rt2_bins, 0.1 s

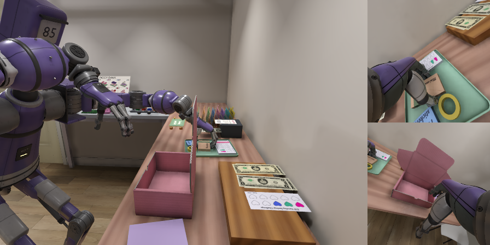R 485 4 985, 0 0 -100, 100 0 0, 96, tips 15 -12 123, 21 106 124, 4 106 125, -13 107 122. L 669 395 798, 1 0 -100, -95 -31 -1, 55, tips 15 -8 124, 21 -77 126, 4 -79 125, -12 -80 122. Base. Camera 876 -445 1170, -33 90 -29, 94 35 0

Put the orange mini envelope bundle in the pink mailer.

0 128 128 128 128 128 128 0 128 128 128 128 128 128 128 128 128 128 128 128 128 128 128 128 128 128 154 128 123 127 128 130 127 128 129 128 128 128 128 128 128 128
